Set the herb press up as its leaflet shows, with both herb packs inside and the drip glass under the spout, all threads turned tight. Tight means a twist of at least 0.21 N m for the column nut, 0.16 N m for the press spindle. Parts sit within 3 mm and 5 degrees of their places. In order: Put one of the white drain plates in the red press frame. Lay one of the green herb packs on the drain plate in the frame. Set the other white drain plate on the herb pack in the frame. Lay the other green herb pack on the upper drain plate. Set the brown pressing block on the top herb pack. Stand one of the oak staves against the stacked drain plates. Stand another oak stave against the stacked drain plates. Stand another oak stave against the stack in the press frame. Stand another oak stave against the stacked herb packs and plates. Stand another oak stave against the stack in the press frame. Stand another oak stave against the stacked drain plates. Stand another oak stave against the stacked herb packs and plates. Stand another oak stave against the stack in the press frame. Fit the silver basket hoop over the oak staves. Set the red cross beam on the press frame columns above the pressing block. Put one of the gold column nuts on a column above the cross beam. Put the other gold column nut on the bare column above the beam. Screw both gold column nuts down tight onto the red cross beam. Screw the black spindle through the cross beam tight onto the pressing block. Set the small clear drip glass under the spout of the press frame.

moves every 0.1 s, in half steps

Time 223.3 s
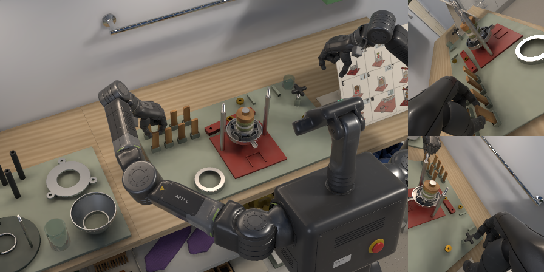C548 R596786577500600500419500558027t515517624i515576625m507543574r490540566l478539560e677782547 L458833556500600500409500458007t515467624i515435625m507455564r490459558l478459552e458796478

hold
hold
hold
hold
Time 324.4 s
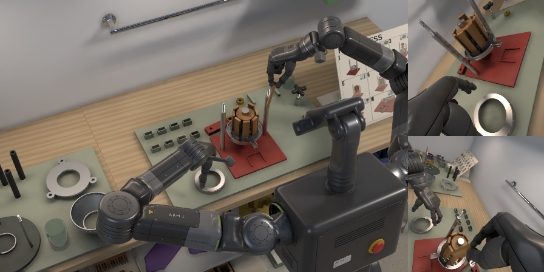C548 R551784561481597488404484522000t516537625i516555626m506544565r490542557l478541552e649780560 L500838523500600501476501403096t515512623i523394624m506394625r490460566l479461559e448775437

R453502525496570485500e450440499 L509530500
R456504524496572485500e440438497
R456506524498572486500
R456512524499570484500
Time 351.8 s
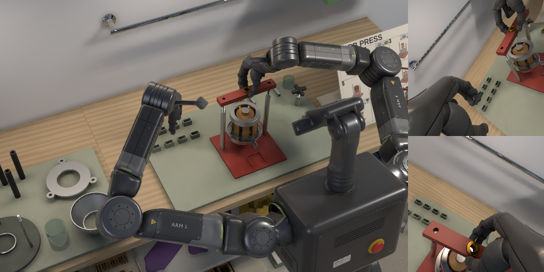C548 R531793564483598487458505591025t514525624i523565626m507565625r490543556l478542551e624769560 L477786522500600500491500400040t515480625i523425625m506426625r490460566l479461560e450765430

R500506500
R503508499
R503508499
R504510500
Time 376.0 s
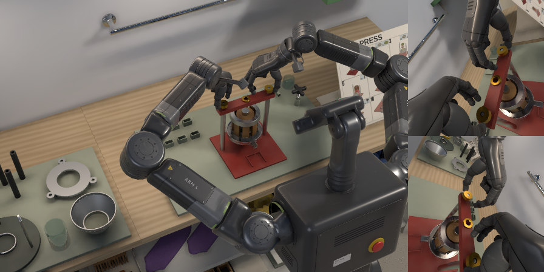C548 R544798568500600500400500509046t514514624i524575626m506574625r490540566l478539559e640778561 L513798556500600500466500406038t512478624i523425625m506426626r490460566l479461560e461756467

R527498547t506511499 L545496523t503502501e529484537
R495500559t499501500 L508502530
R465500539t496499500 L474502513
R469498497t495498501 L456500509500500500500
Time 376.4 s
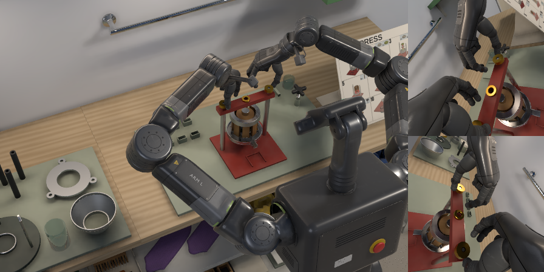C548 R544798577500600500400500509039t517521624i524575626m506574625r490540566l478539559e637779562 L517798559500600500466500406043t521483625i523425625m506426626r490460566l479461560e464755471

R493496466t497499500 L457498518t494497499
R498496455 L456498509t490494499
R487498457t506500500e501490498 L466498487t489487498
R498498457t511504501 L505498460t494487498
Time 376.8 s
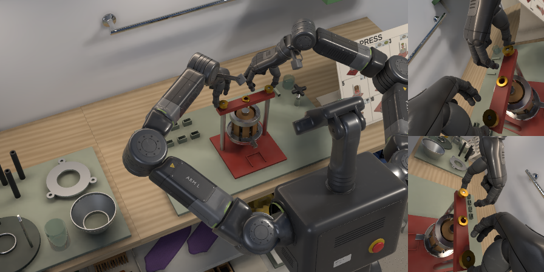C548 R543798573500600501400500509046t505514624i524575626m506574625r490540566l478539559e637779561 L510798561500600500466500406044t515485625i523425625m506426626r490460566l479461560e462757470

R520496461t514510501 L543496454t499497500e502482486
R531496499t516515501 L558494484t502501501
R527496547t508511499 L542496524t504502501
R494502561t499501500 L506502529
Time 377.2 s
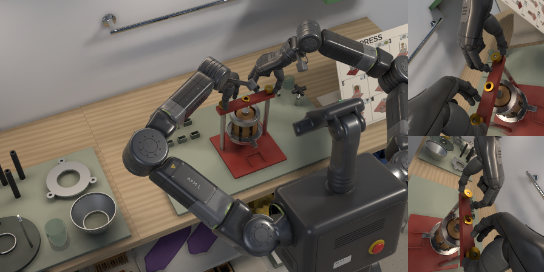C548 R546797571500600501400500509038t520521625i524575626m506574625r490540566l478539559e641779561 L517797557500600500466500406040t514480624i523425625m506426626r490460566l479461560e464754470

R465502539t495499500 L474502513
R469498497t494498500 L458498510
R493496466 L456498519t493497499
R498496455 L458498510
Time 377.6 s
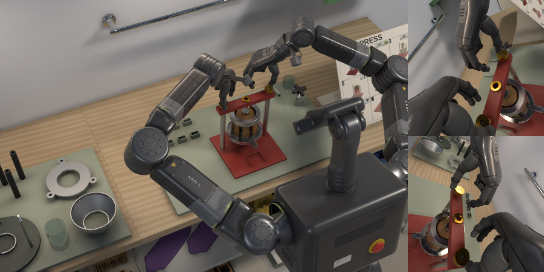C548 R543798575500600501400500509041t509518624i524575626m506574625r490540566l478539559e637779562 L513798560500600499466499406051t523491625i523425625m506426626r490460566l479461560e463756471

R487498457t506501500 L467498485t489487499e485504475
R497498459t511504501 L505498460t495487499
R519496463t514510501 L543496454t500497500
R530494501t515515500 L558496484t502501500
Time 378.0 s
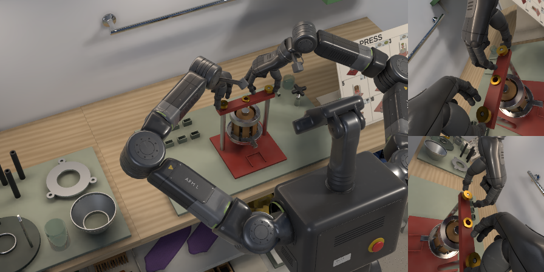C548 R544798569500600500400500508046t514513625i524575626m506574625r490540566l478539559e639779561 L513798556500600500466500406038t512478624i523425625m506426626r490460566l479461560e461756467

R527496547t507511499e516504499 L545496523t504503501
R494500561t499502500e481498502 L506502529
R465502539t495499500 L474502513t501501500
R469498495t494498500 L458498510
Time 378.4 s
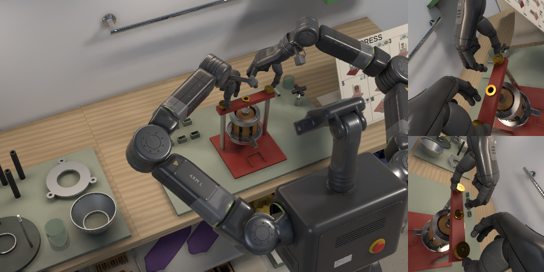C548 R545798576500600500400500509038t518521624i524575626m506574625r490540566l478539559e638779562 L518798559500600499466500406043t519483625i523425625m506426626r490460566l479461560e464756471

R494496464t497498500 L457498518t493497499
R498496455 L458498510e494506495
R487498457t506500501 L466498487t489487499
R497498459t511504501 L505496460t495487499
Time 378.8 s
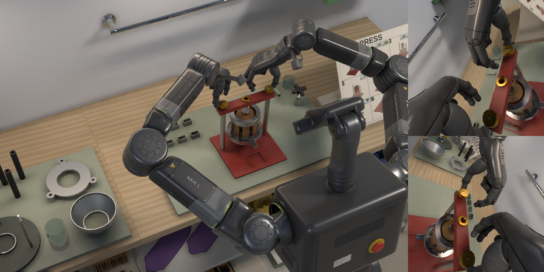C548 R542798572500600501400500509049t504511624i524575626m506574625r490540566l478539559e638778561 L510798561500600500466500406042t514482624i523425625m506426626r490460566l479461560e462757470

R519498463t514510501 L541498453t500497500
R530496501t514516500 L557496486t502501500
R527498547 L544496524t503503501
R494500561t499501500 L508500530
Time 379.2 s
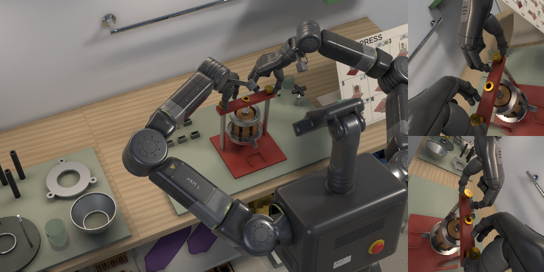C548 R546798570500600501400500509039t519521625i524575626m506574625r490540566l478539559e641779561 L517798556500600501466500406039t514479624i523425625m506426626r490460566l479461560e464755471

R465502539t495499500 L475500511t501500500
R471500496t495498500 L458498510e491508491
R495496467 L457498518t494496499e497506501
R498496455 L458498510t490493499
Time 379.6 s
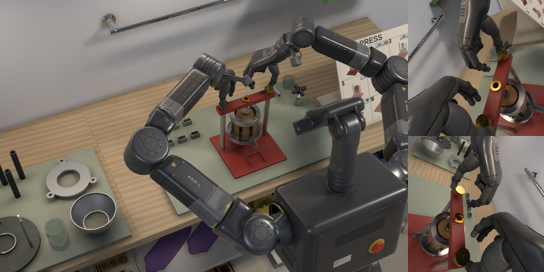C548 R543798576500600500400500509040t511519624i524575626m506574625r490540566l478539559e638779562 L514798560500600499466499406049t524489625i523425625m506426626r490460566l479461560e464756471

R487498457e496488498 L467498485t489486499
R497498459t510505500 L504498462t495486499
R518494464t513511500 L542496455t500497500
R530496502t513516500 L557498486t503502500
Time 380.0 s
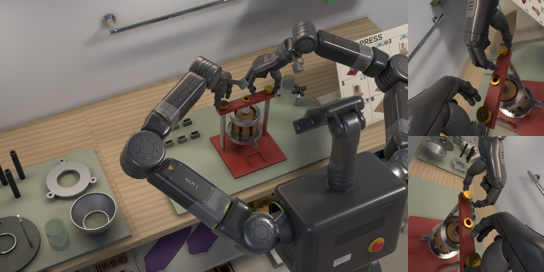C548 R544798568500600500400500509045t514514625i524575626m506574625r490540566l478539559e640778561 L513798556500600500466500406037t511478624i523425625m506426626r490460566l479461560e461756467

R527498547t506510499 L545498523
R494502561t499501500 L507500527
R465500539t496499500 L475500511
R469498495t495498500 L458498510t498498500e493506492
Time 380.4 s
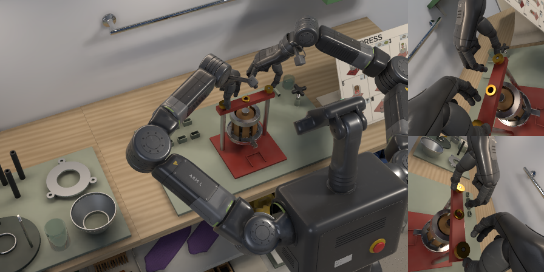C548 R544799577500600500400500509038t517521624i524575626m506574625r490540566l478539559e638779562 L517798559500600499466500406043t521483624i523425625m506426626r490460566l479461560e464756471

R494496464 L456498519t494497500
R498496455 L458498510t490495500
R487498457t507500501 L465498486t489487499
R497496459t511504501 L492498465t494486499
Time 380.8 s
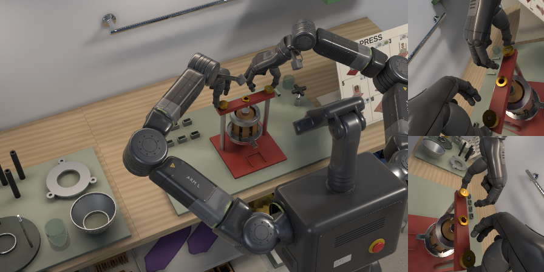C548 R542799572500600501400500509048t505511624i524575626m506574625r490540566l478539559e638779562 L510798560500600500466500406042t514483624i523425625m506426626r490460566l479461560e462757470

R518496460t514510501e526496496 L515496458t499496500
R530494487t514515500e533498495 L521496468t502501500
R529496522 Lt503503500
R519500531t499501500 L503500499
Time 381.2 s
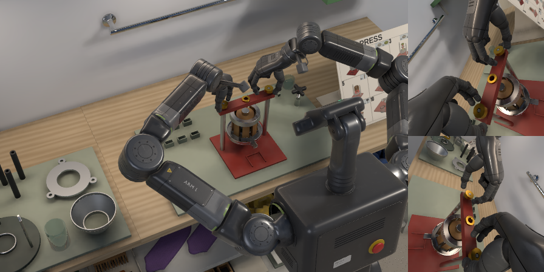C548 R546798569500600501400500509038t519522624i524575626m506574625r490540566l478539559e642779561 L512798554500600500466500406039t514480624i523425625m506426626r490460566l479461560e461756466

Rt496498500 Lt501501500
hold
hold
Rt499499500
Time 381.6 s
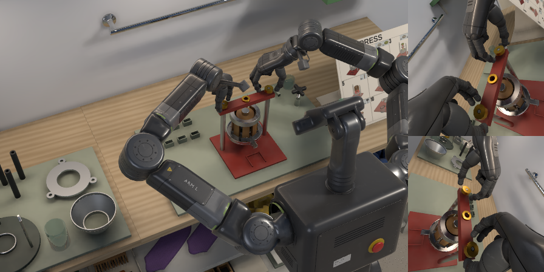C548 R547798572500600500400500509039t516520624i524575626m506574625r490540566l478539559e643779561 L512798555500600500466500406040t515480624i523425625m506426626r490460566l479461560e461756466

hold
hold
L504498502
hold
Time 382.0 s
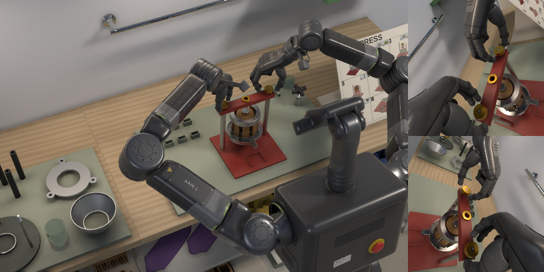C548 R547798572500600500400500509040t515519624i524575626m506574625r490540566l478539559e643779561 L512798555500600500466500406040t515480624i523425625m506426626r490460566l479461560e461756467

R503498499
hold
hold
hold
L516498499
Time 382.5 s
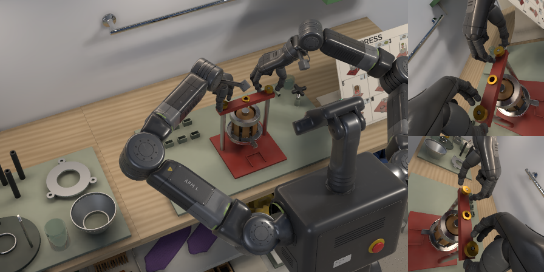C548 R548798572500600500400500509040t515519624i524575626m506574625r490540566l478539559e643779561 L512798555500600500466500406040t515480624i523425625m506426626r490460566l479461560e461756467

R500498500 L532498502
R496498514 L541498516
R489498528 L531498529
R473498530 L499500522
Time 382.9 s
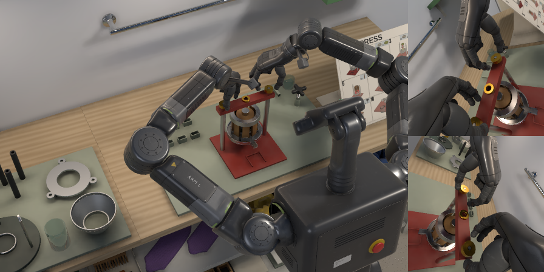C548 R547798574500600500400500509040t515519624i524575626m506574625r490540566l478539559e641779561 L518798557500600500466500406041t515481624i523425625m506426626r490460566l479461560e464755472

R462500516 L470498504e493506492
R478498490 L459498508e493506492
R502498468 L458498520t493498500
R499498458 L457500511
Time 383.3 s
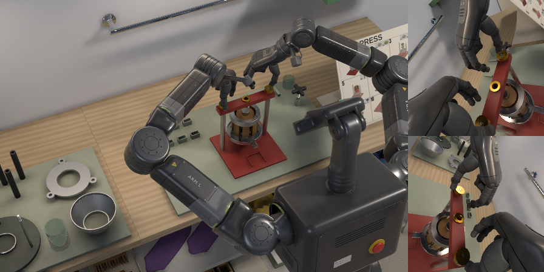C548 R543798575500600501400500509042t510518624i524575626m506574625r490540566l478539559e638779562 L514798560500600499466499406051t525491625i523425625m506426626r490460566l479461560e464756471

R486500458 L464500488t489487499
R494498460t509505501 L503498464t492484499
R518496464t511512501 L542496455t498495499
R531494503t511517500e530500496 L558496484t501501500
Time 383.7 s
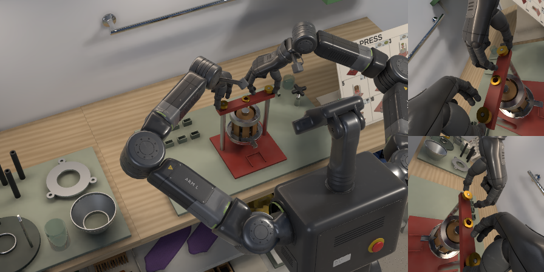C548 R544799568500600500400500509045t515514625i524575626m506574625r490540566l478539559e640779561 L513798556500600500466500406038t510478624i523425625m506426626r490460566l479461560e461756468

R529496548t504510499 L547498522t505502500
R497500560t498501500 L509500528e515496525
R465502539t495499500 L474500513
R469500497t496497500 L456498509t499499500
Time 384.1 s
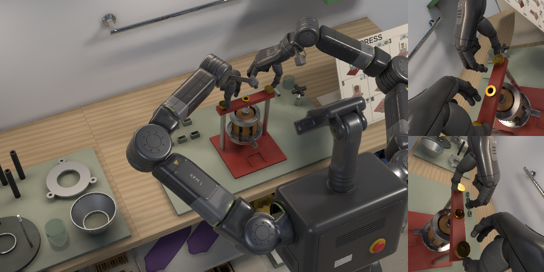C548 R544799577500600500400500509038t516521625i524575626m506574625r490540566l478539559e638779561 L517798559500600500466500406042t521482624i523425625m506426626r490460566l479461560e464755471

R494498464 L457498518t494498500
R498496455 L456498509t490497500
R487498457t506499500 L464500488t489489500
R496498461t510504500 L499498464t489484499
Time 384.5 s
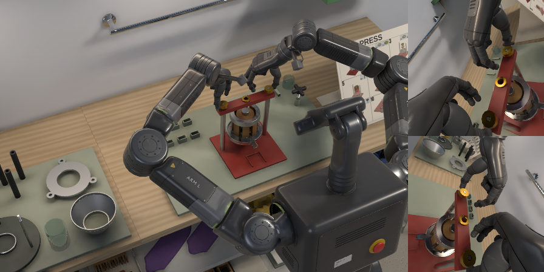C548 R543799572500600501400500509049t506510624i524575626m506574625r490540566l478539559e638779561 L510798560500600500466500406045t516485625i523425625m506426626r490460566l479461560e462758470

R518496464t513511500 L540498456t495492499e499484482
R531494503t512516500 L557494486t499499500e520476514
R529496546t505510500 L547498522t503501500
R497500560t498501500 L509500528t503502500
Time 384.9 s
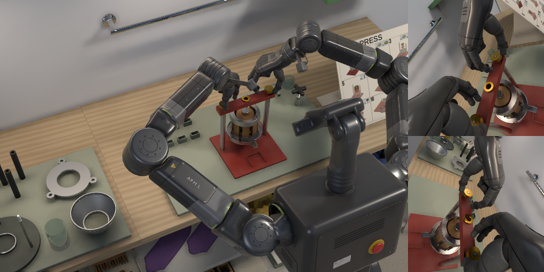C548 R546798572500600501400500509038t520521624i524575626m506574625r490540566l478539559e642780561 L518798557500600500466500406041t514481625i523425625m506426626r490460566l479461560e464754471

R465502539t496499500 L473502512t502500500
R469500497t496497500 L456498511t499498500
R493496466e505490498 L454498519
R498496455 L456498509
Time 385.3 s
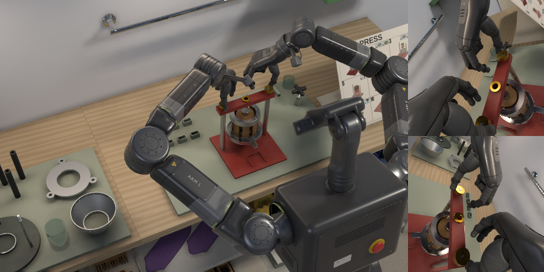C548 R543799575500600501400500509040t510519624i524575626m506574625r490540566l478539559e638779562 L513798560500600499466499406051t526491625i523425625m506426626r490460566l479461560e464756472

R487496457 L465498486t486487499
R497498459t509505501 L501498463t491483498
R518496464t512511501 L542498456t497494499e500484485
R531496503t512516500 L557496486t502500500e520476514
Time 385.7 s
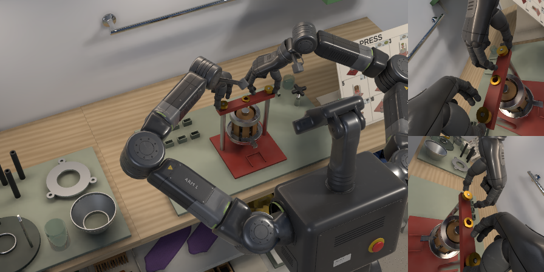C548 R543799569500600500400500509050t511510625i524575626m506574625r490540566l478539559e640778561 L511799558500600500466500406038t511478624i523425625m506426626r490460566l479461560e461756468

R529498548t505510499 L546496521t504502501e528488539
R497502560t499501500 L509500528e513500524
R465500539t495499500 L474502513t501500500
R469498495t496498500 L457500511
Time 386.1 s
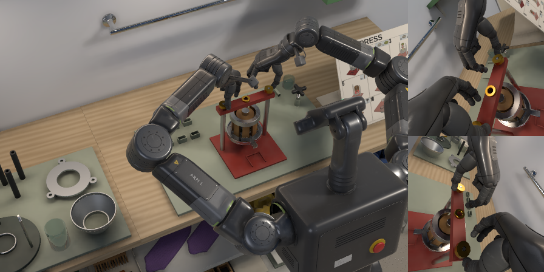C548 R544799577500600500400500509038t517521625i524575626m506574625r490540566l478539559e638779562 L517798559500600499466500406042t521483625i523425625m506426626r490460566l479461560e464755471

R495494467t498498500 L457498518t494498499
R498496455 L456498509t490496500
R487498457 L462498487t489489500
R495498458t509504500 L499498464t489483499
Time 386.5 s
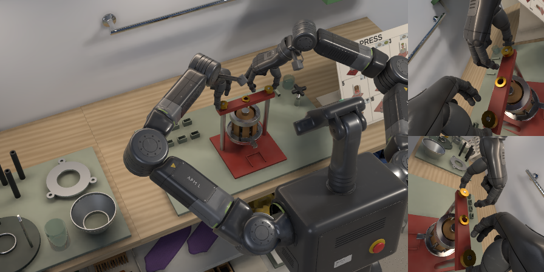C548 R543799572500600501400500509047t507513624i524575626m506574625r490540566l478539559e638779562 L511798561500600500466500406049t518489625i523425625m506426626r490460566l479461560e462757470

R518498466t511511500 L540498455t495492499
R531496505t510516500 L558496484t499499500e518478513
R529496548t504509499 L546496523t503501500
R497498560t499501500e484498501 L509500528t503502500
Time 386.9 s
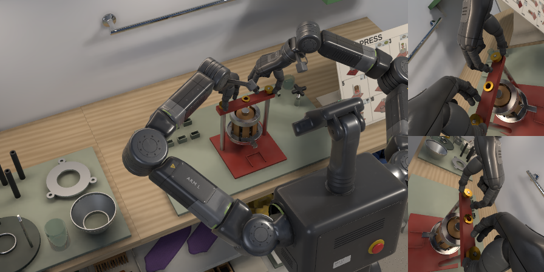C548 R546798572500600501400500509038t519521624i524575626m506574625r490540566l478539559e641780561 L518798557500600500466500406040t514481625i523425625m506426626r490460566l479461560e464754471

R465500539t496499500 L473502512t501500500
R469500497 L456500509
R495498467t498498500 L456498519
R500498456 L456498509
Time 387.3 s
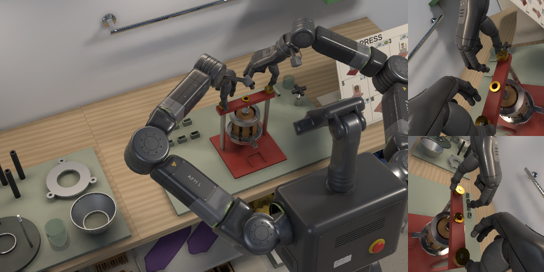C548 R543799576500600500400500509039t512520624i524575626m506574625r490540566l478539559e638779561 L515798560501600499466500406047t526487625i523425625m506426626r490460566l479461560e464756472

R487498457 L464498488t489488499
R495498458t510504501 L501498463t490484498
R518496464t512510501 L542498456t497494499
R531494503t512516500 L558496484t501500500e519480515
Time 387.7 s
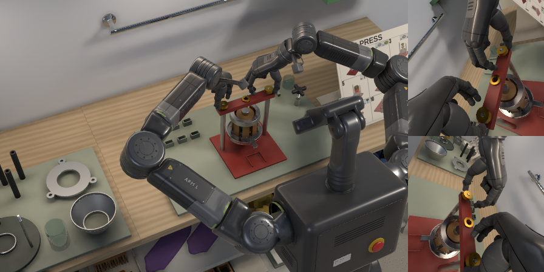C548 R543799569500600500400500509050t511509625i524575626m506574625r490540566l478539559e640779561 L511799558500600500466500406039t512479624i523425625m506426626r490460566l479461560e461757468

R529496548 L545496523e529484537
R495500559t499501500 L507500527
R465500539t496499500 L473500512t501500500
R469500495t496498500 L456500509t498499500
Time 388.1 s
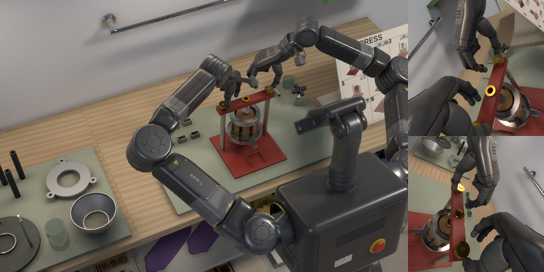C548 R544799577500600500400500509038t517521625i524575626m506574625r490540566l478539559e638780562 L517798559500600500466500406042t521482624i523425625m506426626r490460566l479461560e464755471

R496498465e507494499 L456500519t493498500
R498496455t500499500e510490498 L456500509t490496500
R487498457t506500500 L464498488t486488499
R495498458t509504500 L501498463t491484499
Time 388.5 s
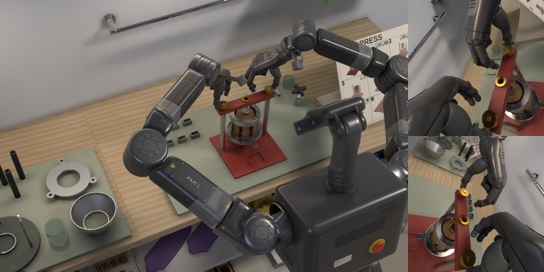C548 R543799572500600501400500509049t506510624i524575626m506574625r490540566l478539559e638778561 L510799561500600500466500406044t515484625i523425625m506426626r490460566l479461560e462758470

R518498464t512511500 L542498456t497494499e500484485
R531494503t512516500 L558496484t502500500e520476514
R529496548t505509500 L545496523t505502500e527486537
R497500560t499501500 L507500527
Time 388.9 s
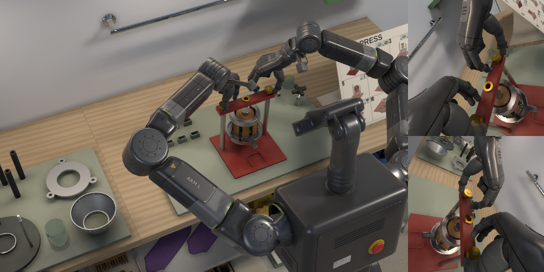C548 R546798570500600501400500509038t519521624i524575626m506574625r490540566l478539559e642779561 L517798556500600500466500406039t513479624i523425625m506426626r490460566l479461560e464754471

R465502539t496499500 L474502513
R469500497t496498500 L458500510
R493496466 L456500519t494498500
R498496455t500499500 L456498509t490496500
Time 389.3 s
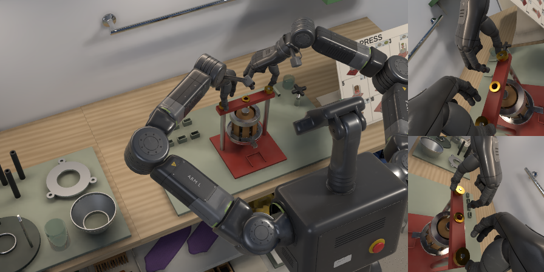C548 R543799575500600501400500509040t509519624i524575626m506574625r490540566l478539559e638779561 L514799560500600499466499406051t527491624i523425625m506426626r490460566l479461560e463757472

R487498457t506500501 L460498486t486488500
R497498459t509504501 L488498468t490483499
R518496464t512511501 L516498459t497493499e494492480
R531494490t512516500 L523496469t501500500e501486487
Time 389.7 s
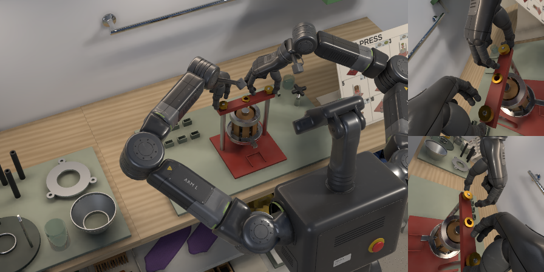C548 R544799568500600500400500509045t515514625i524575626m506574625r490540566l478539559e640779561 L511799557500600500466500406038t512478624i523425625m506426626r490460566l479461560e461758468

R529496522t505509499 Lt503503500
R520498529t499501499
Rt496498500
Rt496497500
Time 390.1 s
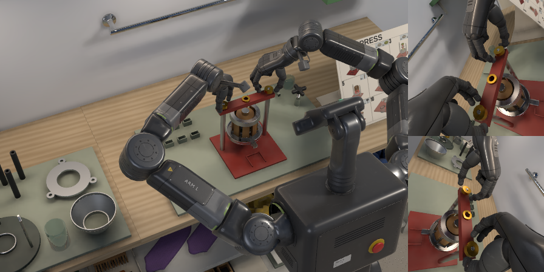C548 R548799572500600500400500509038t517521624i524575626m506574625r490540566l478539559e643780561 L512799555500600500466500406040t515481624i523425625m506426626r490460566l479461560e461756467

hold
hold
R501498498
L504498500
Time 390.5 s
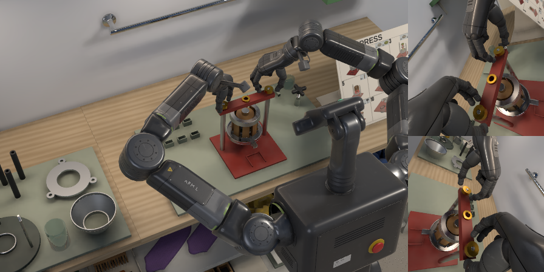C548 R548799572500600500400500509040t515519624i524575626m506574625r490540566l478539559e643780561 L512799555500600500466500406040t515481624i523425625m506426626r490460566l479461560e461756467

L518498499
R500498500 L532498502
R496498514e496496500 L537498515
R490498526e484494501 L531498529
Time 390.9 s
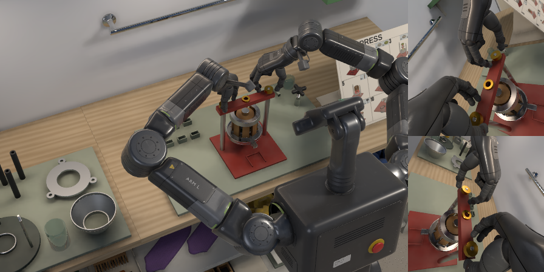C548 R547799573500600500400500509040t515519624i524575626m506574625r490540566l478539559e642780561 L517799556500600500466500406040t515481624i523425625m506426626r490460566l479461560e463755469

R473498530 L499498522
R461498518 L472498505
R478500490 L457498507t498498500
R501498465 L458500520t493498500
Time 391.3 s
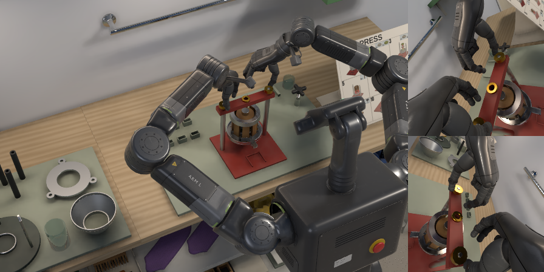C548 R542799576500600500400500509040t514519624i524575626m506574625r490540566l478539559e637779562 L515799559500600500466500406044t524484624i523425625m506426626r490460566l479461560e463756471

R500498456 L457500511
R486498458t507500501 L466498487t489487500
R495498458t510505501 L502498461t492484499e487494470
R518496464t512511501 L540498455t498495499
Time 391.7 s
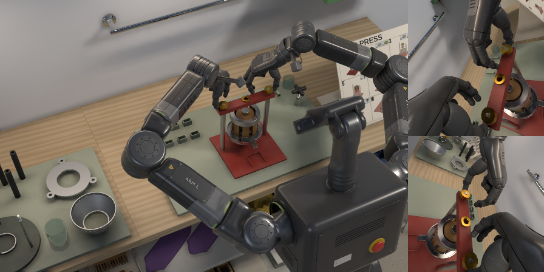C548 R543799570500600500400500509052t509507624i524575626m506574625r490540566l478539559e638779561 L510799559500600500466500406039t513479625i523425625m506426626r490460566l479461560e461758468

R531496503t512516500 L557496486t501501500
R528496550t504508499 L546496523t504502500
R496500562t498501500e481500502 L509500528t503502500
R465500539t495498500e463492503 L474500510
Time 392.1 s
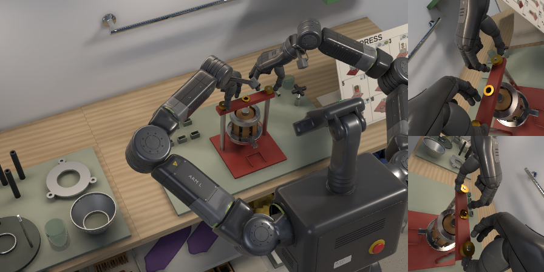C548 R547799574500600501400500509038t520521625i524575626m506574625r490540566l478539559e640780561 L518799558500600500466500406042t515482624i523425625m506426626r490460566l479461560e464755472

R469498495 L456498509
R494496464 L457498518t494498500
R498496455 L458498510
R487498457t506500500 L466498487t489488500e486504478
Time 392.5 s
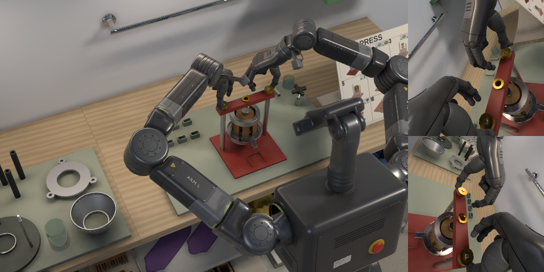C548 R543799573500600501400500509044t507515624i524575626m506574625r490540566l478539559e639779561 L511799561500600499466500406051t518491625i523425625m506426626r490460566l479461560e463758471

R497498459t510505500 L503498464t492484499e488494473
R518496464t513511500 L540498455t498494499e500484485
R531496503t512516500 L556496484t501500500e517484516
R527498547 L545496523t504502500e526490538
